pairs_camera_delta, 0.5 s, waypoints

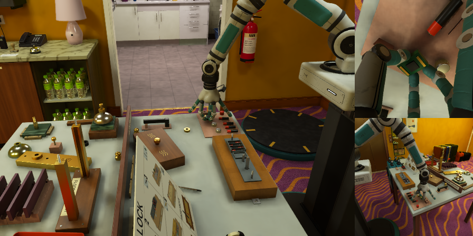R 151 -8 1375, 1 89 46, -26 45 -85, 30, tips 0 -23 146, 101 -32 140, 13 19 146, -14 19 147, -99 -32 141. Base. Camera 662, -1 -88 -47

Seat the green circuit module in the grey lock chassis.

position x=+0 y=-17 z=-9 grip=-15 thumb thumb_x=+0 thumb_y=+8 thumb_z=-4 index index_x=-1 index_y=+0 index_z=+0 middle middle_x=-4 middle_y=-6 middle_z=-3 ring ring_x=+4 ring_y=-7 ring_z=-3 little little_x=-1 little_y=-1 little_z=-1 | base forward=+0 left=+0 turn_left=+0.0
